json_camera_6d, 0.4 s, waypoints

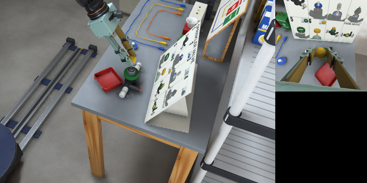R -34 -155 1329, 49 66 57, -28 74 -61, 45. Camera 1083, 6 -63 -78
{"arm": {"position": [-0.034, -0.155, 1.329], "rotation": [0.826, -0.137, -0.547, -0.283, 0.739, -0.612], "gripper": 0.045}}

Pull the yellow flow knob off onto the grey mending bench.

{"arm": {"position": [-0.063, -0.184, 1.430], "rotation": [0.845, -0.202, -0.496, -0.184, 0.761, -0.623], "gripper": 0.035}}
